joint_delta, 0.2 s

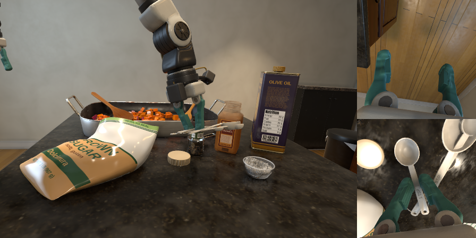R joints 98 35 8 107 146 -25 -19, 23 -639 121, -17 -28 -94, -66 -68 32, 8. L joints -28 23 6 104 -3 53 36, 399 -50 206, 0 0 -100, 0 100 0, 72. Torso joints 786. Camera -403 -517 246, 95 -19 -25, -18 -98 6

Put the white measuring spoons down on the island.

R627575595436548463445492 L500499500500500501500500
